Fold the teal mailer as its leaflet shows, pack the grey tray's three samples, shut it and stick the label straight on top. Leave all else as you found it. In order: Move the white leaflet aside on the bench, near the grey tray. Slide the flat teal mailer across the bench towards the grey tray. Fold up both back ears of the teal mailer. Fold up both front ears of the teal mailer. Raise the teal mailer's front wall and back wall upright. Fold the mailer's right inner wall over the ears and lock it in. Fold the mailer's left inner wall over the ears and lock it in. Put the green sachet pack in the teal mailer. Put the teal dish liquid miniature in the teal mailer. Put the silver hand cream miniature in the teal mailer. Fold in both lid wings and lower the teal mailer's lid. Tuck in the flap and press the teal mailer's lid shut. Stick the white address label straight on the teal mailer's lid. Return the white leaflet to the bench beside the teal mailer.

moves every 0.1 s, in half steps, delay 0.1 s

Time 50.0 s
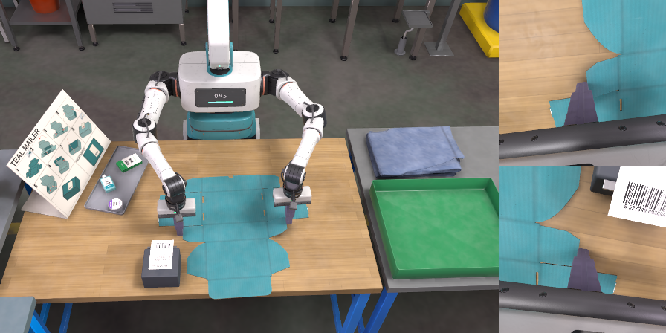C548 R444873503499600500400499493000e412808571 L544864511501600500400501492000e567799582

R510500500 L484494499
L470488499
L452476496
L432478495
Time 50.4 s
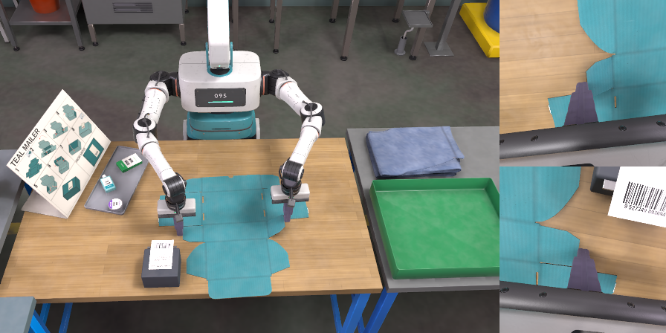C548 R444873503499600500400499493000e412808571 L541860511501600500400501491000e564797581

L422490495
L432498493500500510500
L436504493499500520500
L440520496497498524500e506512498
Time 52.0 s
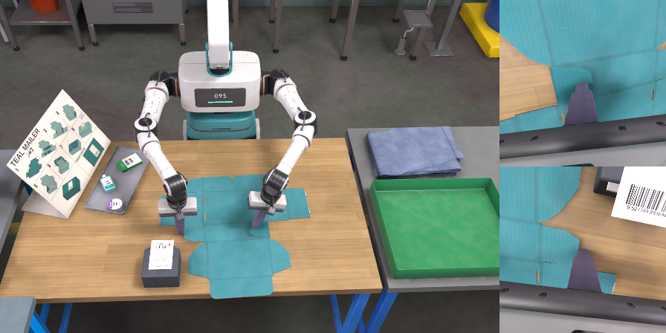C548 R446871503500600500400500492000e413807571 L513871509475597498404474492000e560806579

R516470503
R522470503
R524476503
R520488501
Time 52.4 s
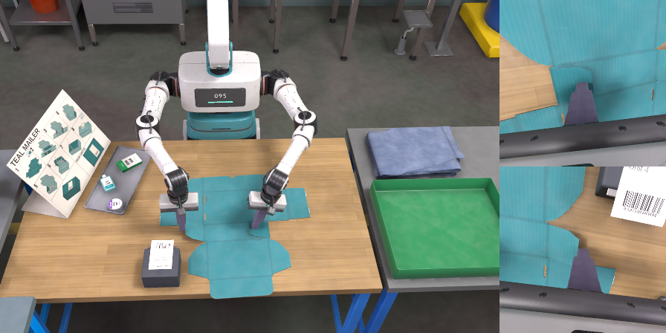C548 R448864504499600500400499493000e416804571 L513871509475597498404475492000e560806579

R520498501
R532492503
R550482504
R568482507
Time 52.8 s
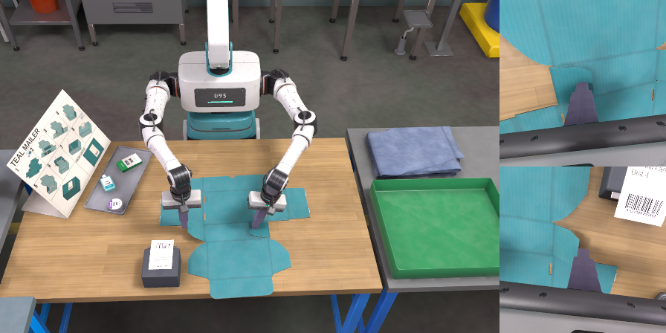C548 R451860504499600499400499493000e422802572 L513871509475597498404475492000e560806579

R580492507502498494500
R568498503500500488500
R564506503501500480500
R560522503503500478500
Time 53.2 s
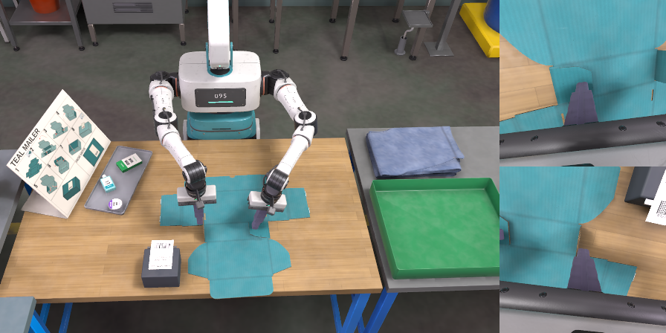C548 R467858505505600500400505492000e432802573 L513871509474597498404474492000e560806579

R558536502503500478500
R546548502501500476500
R532550499501500478500
R518544499503500486500
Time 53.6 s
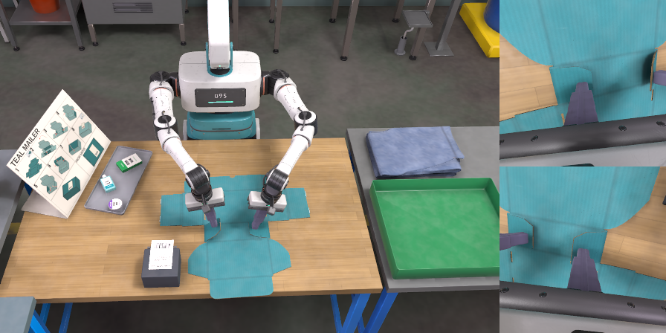C548 R478866506522597502403522492000e428809571 L513871509474597498404474492000e560806579

R510534498
R502520500
hold
hold
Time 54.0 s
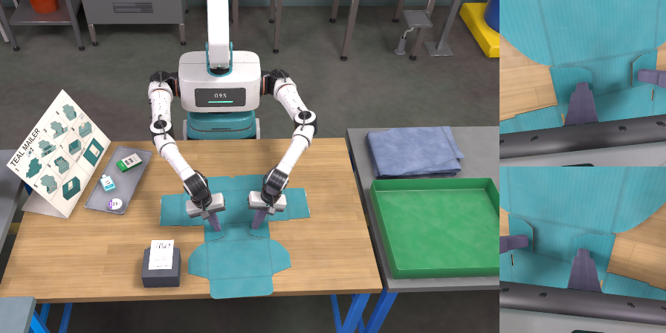C548 R479871506526596502404527492000e427811571 L513871509475597498404474492000e560806579

R494484498500500504500 L504484500502500496500
R484456497500500508500 L514456501502500492500
R468436497499500514500 L532436503500500488500
R452438498499500518500 L546438506501500484500
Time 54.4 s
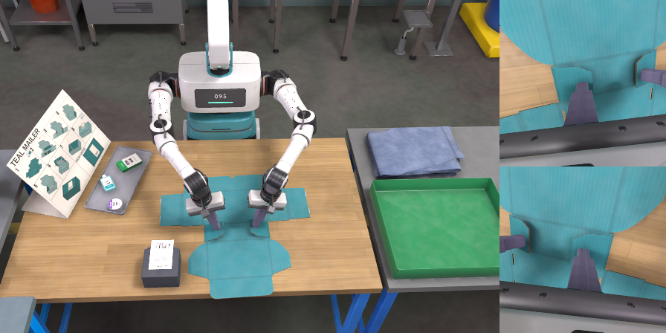C548 R477864506522597502403523492000e430806572 L515864509478598499403478492000e559801579

R436454495499500518500 L566454505501500482500
R426470497499500518500 L572468509501500482500
R443486516499500514500 L555486524503500486500
R467498535500500508500 L528500539502500490500
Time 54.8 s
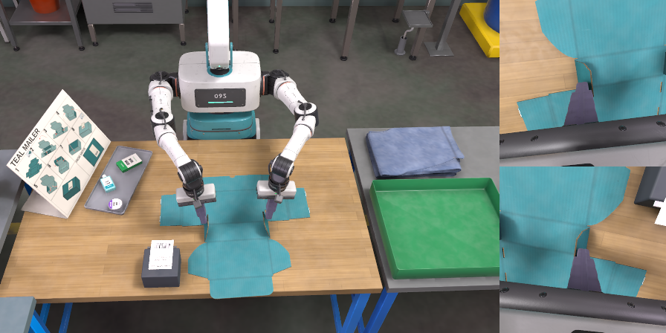C548 R463855505509600501401509492000e423801572 L529855511491600499401491492000e563796582

R476504543500500506500e414492504 L514506547500500494500
R480506547500500506500e430488507 L514506549500500494500
R473510561 L519508563
R463512579502500502500 L523510583502500496500e570488545
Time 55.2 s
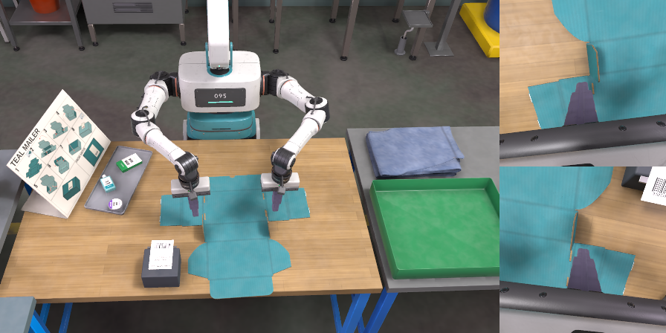C548 R458856515504600500400504492000e405799573 L533856521496600499400496492000e576793588

R456514594502500502500 L526514597e576490555
R456516600502500502500 L530516605502500498500
R456520598502500502500 L530520603
R458520594502500502500 L528522599502500498500
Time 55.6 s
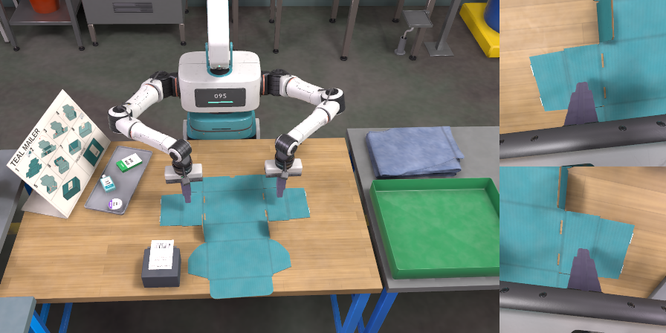C548 R448860536503600499400503492000e383800580 L539860543498600499400498492000e592793601

R462524585502500502500 L522524589
R469528573 L519526577502500498500
R478536557502500502500 L516534561e527512533
R484544543 L510544544e519514523
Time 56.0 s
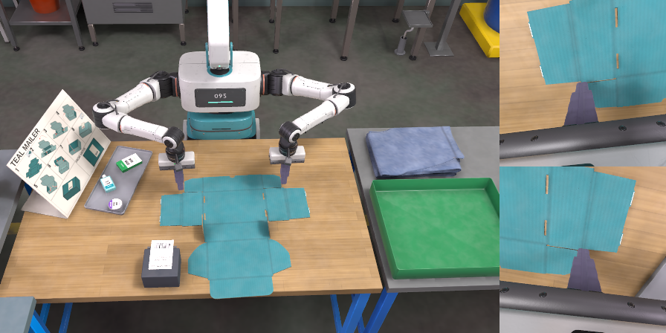C548 R441865553501600499400501493000e372803587 L543865561500600499400499492000e602796611

R491542528 L505542528e511514512
R498528512 L502530512
R500514502 L500516502
L498506500
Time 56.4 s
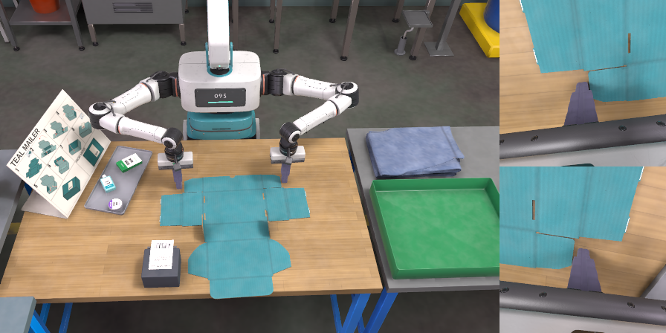C548 R439873558501600499400501493000e369806588 L544873567500600500400500492000e604799613

hold
hold
hold
R510500500502500502500 L488500496500502498500
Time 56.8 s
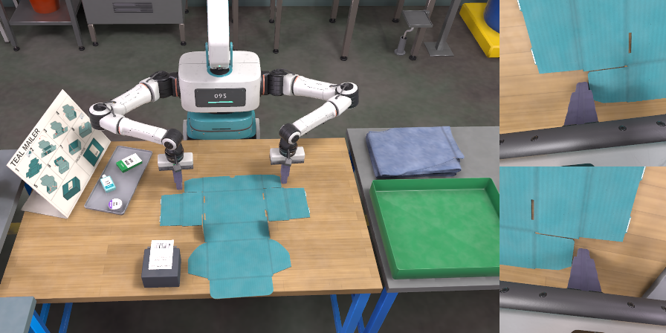C548 R439873558501600500400501493000e370806588 L544873567500600500400500492000e603799613

R518502503 L478498495
R512502502 L484496495
L488492498500502502500
L488484500
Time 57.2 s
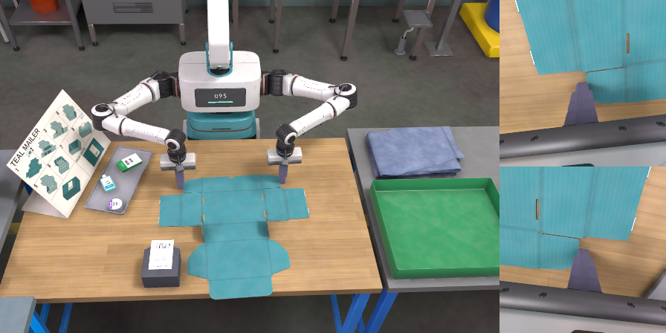C548 R440873558498600500400499493000e372805586 L542872566502600500400502493000e601797610

L488478500
L484472499
L480470499
L478472499
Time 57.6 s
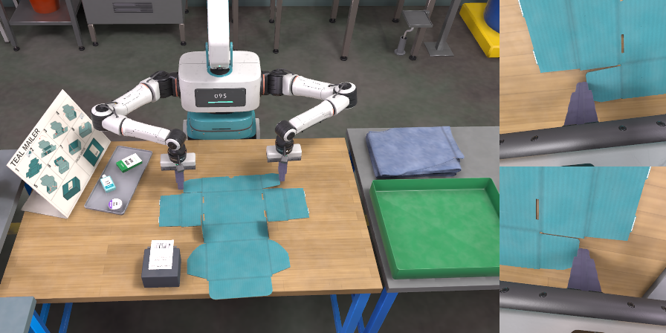C548 R440873558498600500400498493000e372805586 L541867566502600500400502493000e600795609

L476476499
L480486499
L484494499
L472490499
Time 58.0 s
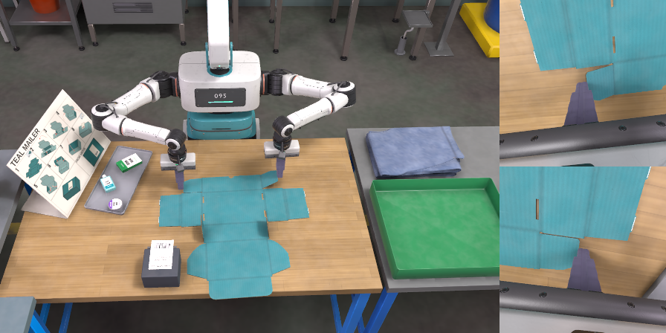C548 R440873558498600500400498493000e372805586 L539862566502600500400502493000e599793608

L454478498
L436478495e465476471
L426490495500502506500e459478466
L424510495499502514500
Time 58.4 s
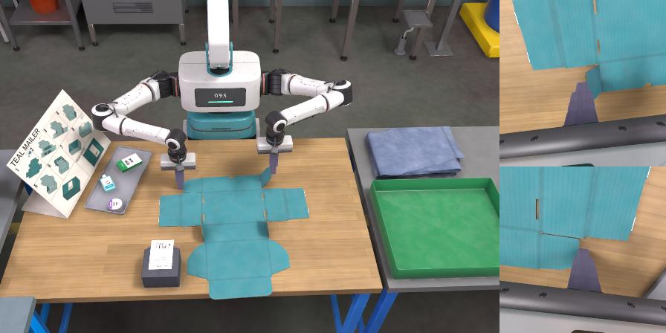C548 R441873559499600500400499493000e372805586 L528857565501600500400501493000e592788602

L432516495499500522500
L440520496497500524500
L444532496497500524500
L454544496499500524500
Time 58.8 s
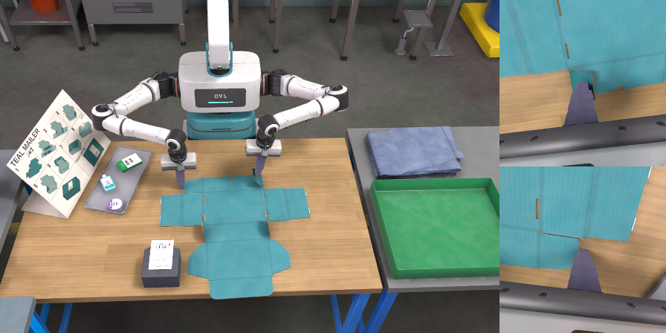C548 R441873559500600501400500493000e372806586 L514862564485599499401485493000e590793599

L466550497499500522500
L480544499497500514500e512524502
R502500500 L492532500e504510500
R504500500 L498516500500500502500
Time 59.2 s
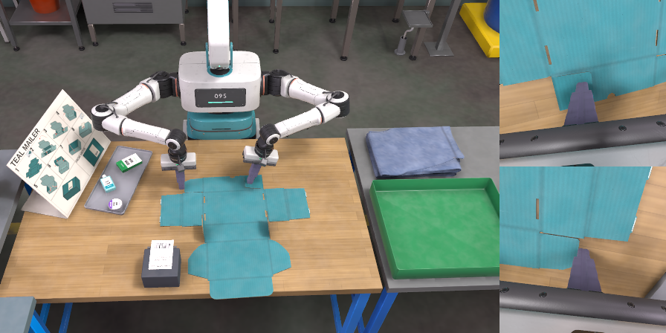C548 R441873559500600500400500493000e372805586 L509871563475597498404475493000e593798599

R508500500 L498512500
R510498500
R508492500
R510484500
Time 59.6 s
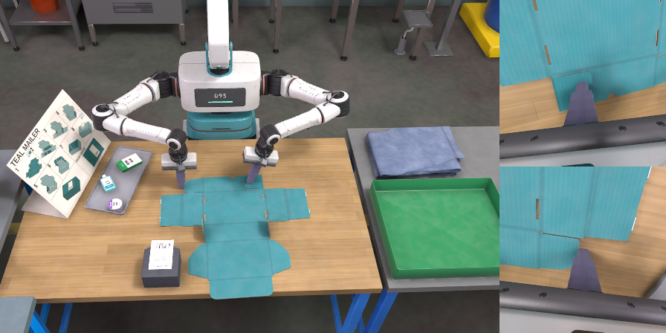C548 R441873559499600500400499493000e373805586 L509871563474597498404474493000e593798599

R512476500e504482500
R516472501
R518470501
R522470501
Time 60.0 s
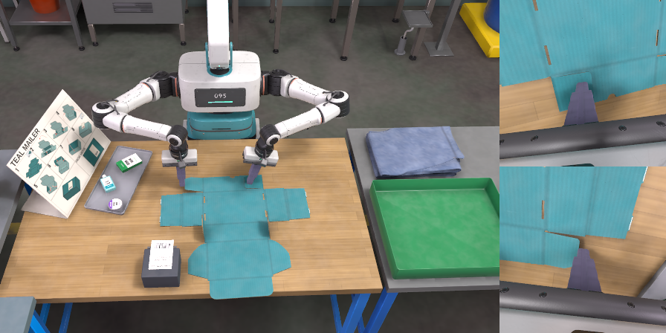C548 R443867559498600500400498493000e374802586 L509871563475597498404474493000e593798599

R524472501
R522486501
R520498501
R532492501
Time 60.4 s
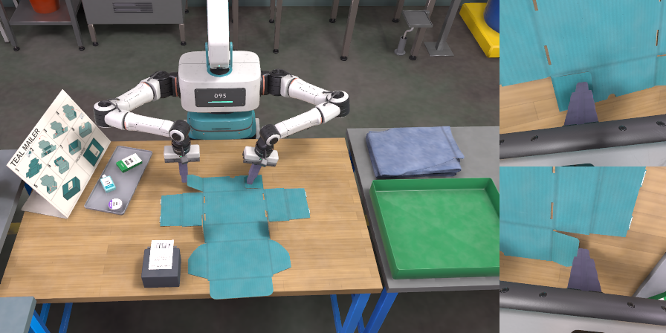C548 R445862559498600500400498493000e376800585 L509871563475597498404475493000e593798599

R550480504
R568480505
R578492505500498494500
R570496503500500488500
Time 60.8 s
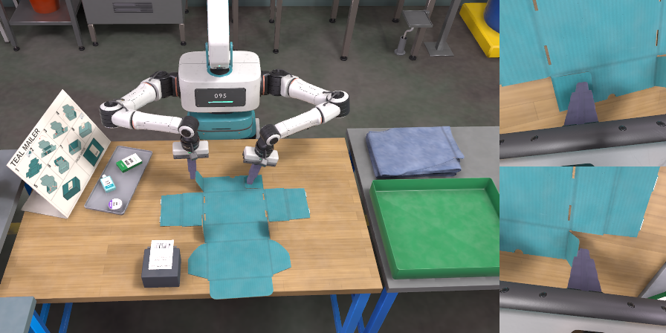C548 R457858560499600501400499492000e386797580 L509871563474597498404474493000e593798599

R566506503501500480500
R560522503501500476500e502520494
R556534502501500476500
R546546502503500476500
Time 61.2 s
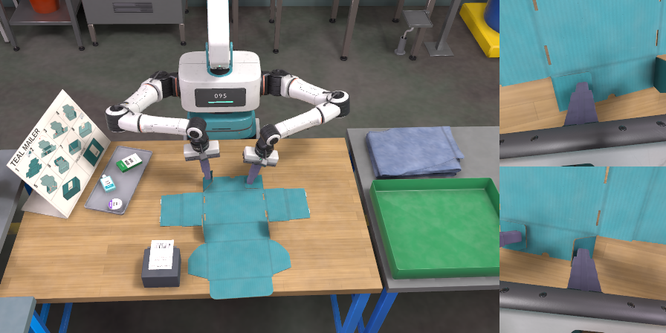C548 R471862561515599501401515493000e388801578 L509871563474597498404474493000e593798599

R534550501503498478500
R518544501501500486500
R508534500
R502518500
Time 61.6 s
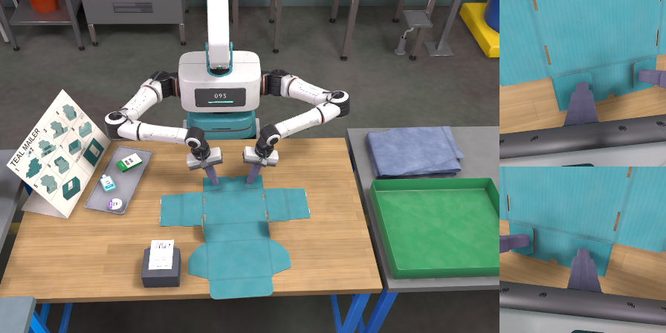C548 R476871561526597502404526493000e386808578 L509871563474597498404474493000e593798599

R502512500
hold
hold
R496484498502500504500 L506482498502502496500
R486456495502500508500 L516454497502502492500
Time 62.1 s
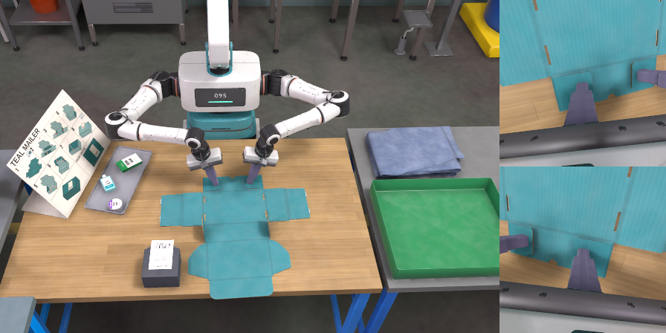C548 R475870561524597502403524493000e386807578 L509869563476597499403476494000e592798599

R470438495500500512500 L532438497500500488500
R454438496497500516500 L548440504501500484500
R436452495497500518500e485458515 L564452505501500482500
R428464489499506518500 L572464507501500482500
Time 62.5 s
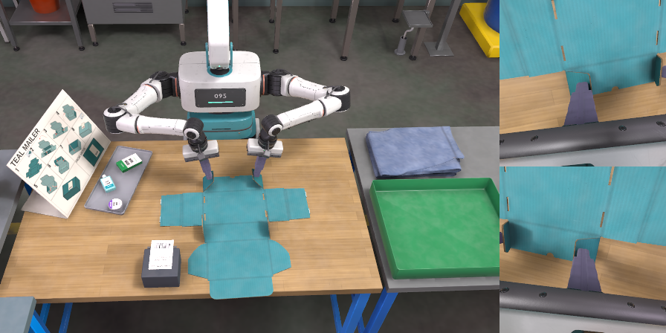C548 R466857560514599501401514493000e385799580 L519857563486599499401486494000e593792602

R452466462504530512500 L539464522503500484500e503472516
R485462433506554504540 L497460536502500488500
R501472422504566500540 L470476537500500490500
R507486420502568498540 L459496532500500492500
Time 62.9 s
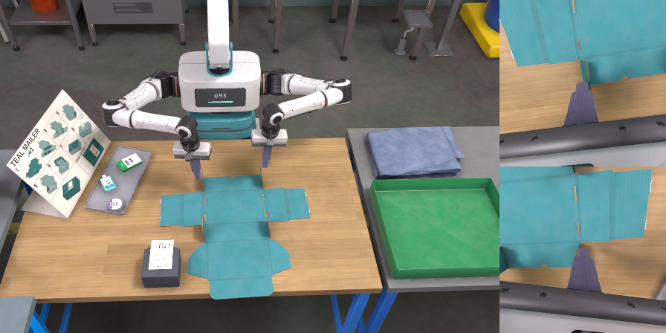C548 R460850548509600501404509527000e387794580 L522850570496600500400496494000e592786604

R509494416500568498540 L447506526502500492500
R510496414500568498540 L441510522502500494500
R512498414498568498540 L439514516
R513498416498568498529 L441516514500500500500e451486472
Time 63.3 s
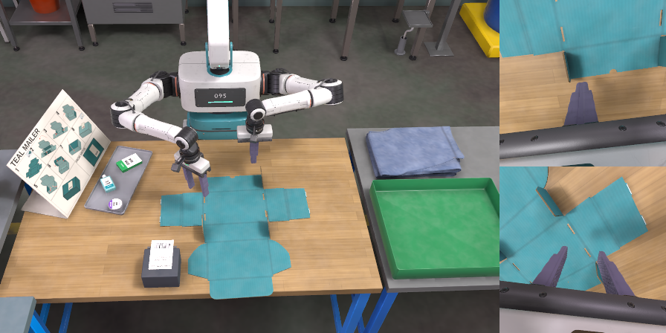C548 R462848529510599497431509572080e396793577 L509852575501600500400501493000e581782596

R513498420498568496500 L439518512e449486474
R513500422498568496500 L438518509
R513500426498566498500 L436522509
R515502435498562498500 L434524507
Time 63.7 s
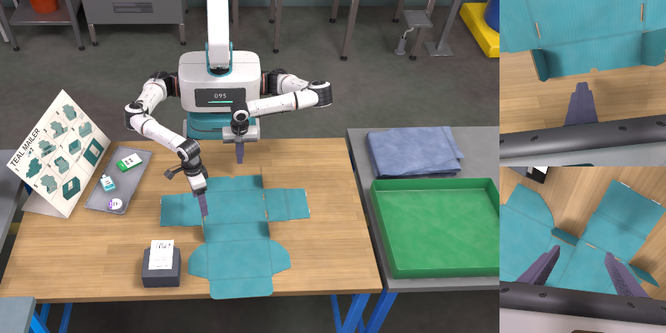C548 R465848512509599493476509597089e410793574 L496856577501600500400501493000e569780590

R514514443498538498500 L434524507
R514532451498512500500 L434522505
R509560468502502500500 L434524503e437502481
R504584490504500500500 L434522501e435502485
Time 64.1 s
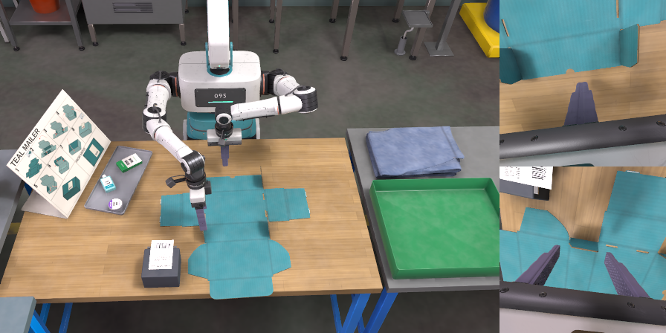C548 R467855503508599492493508599089e424798572 L481861578501600500400501493000e554781584

R500586502506500500500 L434520499e436506487
R498574506506500500500 L436520497
R502554508506498500500 L440516490
R500536508 L445514484
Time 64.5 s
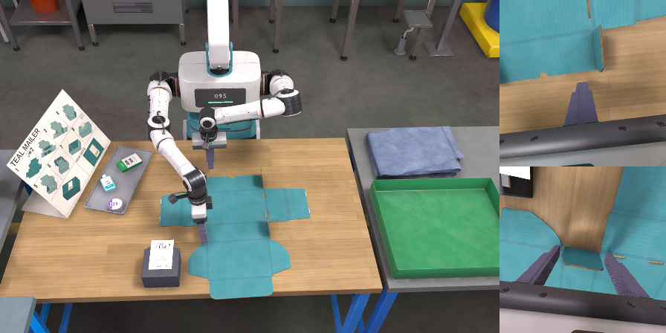C548 R467871504508600497493503600089e425807571 L467865577501600501400501493000e540783582

R500518504502500500500 L466508489
hold
L500500496
L500500498
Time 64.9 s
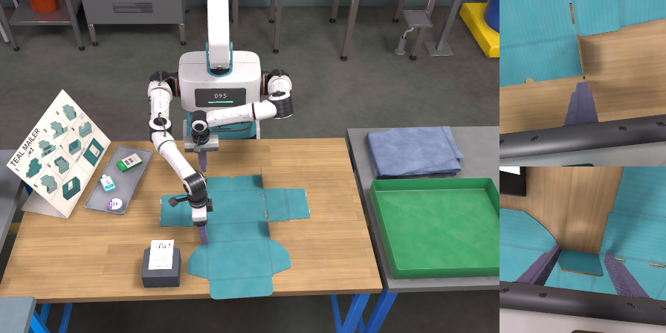C548 R467872504508600498493502600089e426807571 L463866576501600500400501493000e536785581

L500500496
L501500486
L503500474498500500500
L503492472494500500500
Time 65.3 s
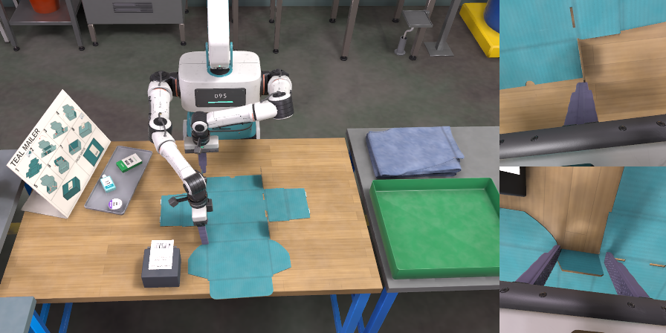C548 R467872504508600498493502600089e426808571 L463866573500600500400500494000e536785581

L501484474486500499500
L501480464478498499500
L502478456474498499500
L504478450468500499500
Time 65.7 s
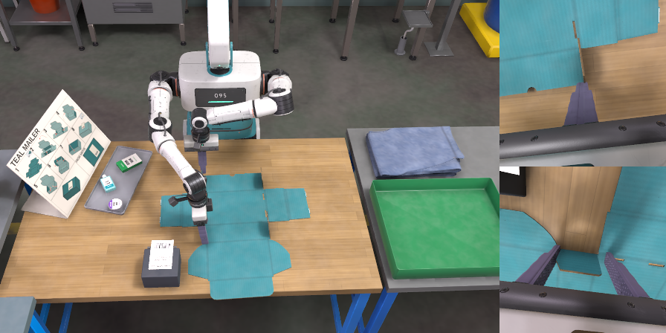C548 R467872504508600498493503600090e426808571 L463862569501599489400500494000e536781583

L504478448464498499500
L504484442462498498500
L502492442462498496500e483466521
L502496446464498497500
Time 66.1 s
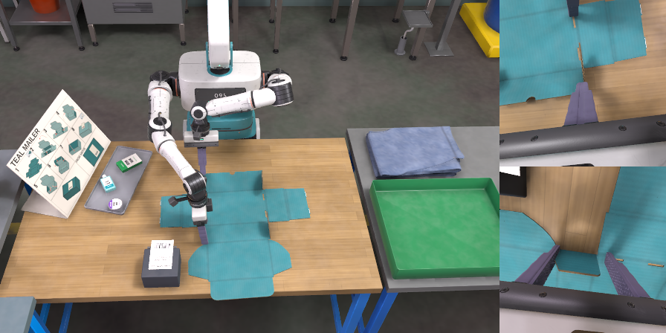C548 R467872504508600497493503600090e425808571 L463856560502593463400500494000e534773587

L502500450468500497500
L504504456476500499500
R502508502 L504510456484500499500
R502494500 L505520466
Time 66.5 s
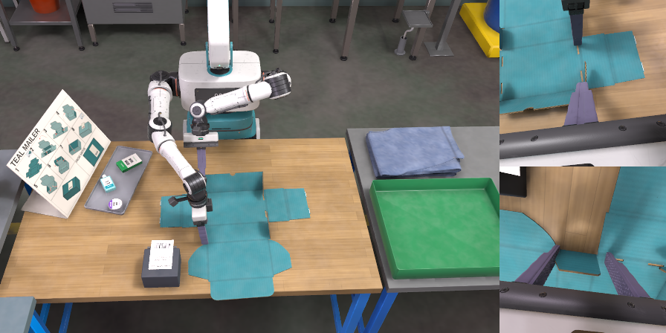C548 R467872504508600498493503600090e425808571 L463853551502584446400499494000e532770590

R504476498 L503524474
R504466500496500500500 L503526486
R502468502492500500500
R500484502
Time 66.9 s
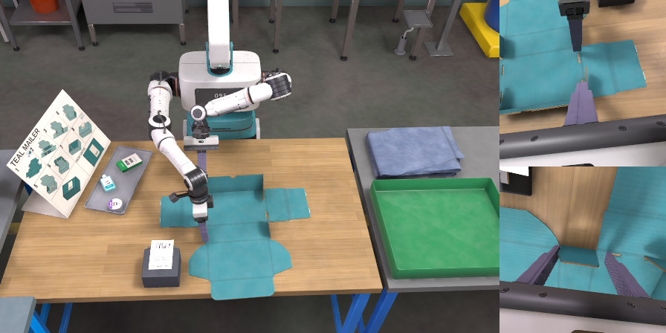C548 R468866504508600495493506600090e423804571 L464853548502583445400499494000e532770589

hold
R500500500
hold
hold
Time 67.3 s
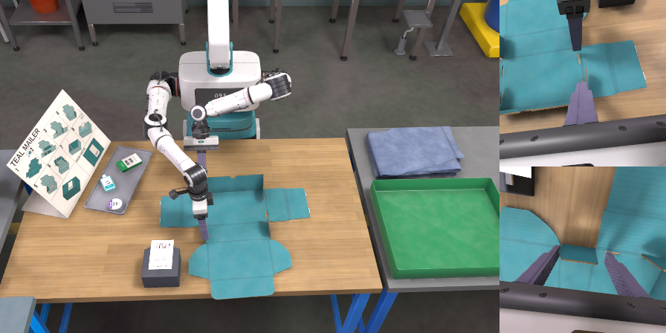C548 R468865504508600494493506600090e422803571 L464853547502583444400499494000e532770589

hold
R500502504
R498502510502498502500
R497496520504498500500
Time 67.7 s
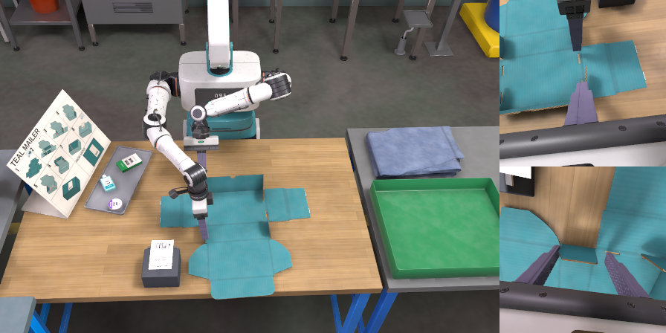C548 R468865505508599494493507599091e421803571 L464853547502583444400499494000e532770589

R497490528
R497484536510500498500
R496482544512500498500
R494484550514498499500e478480503
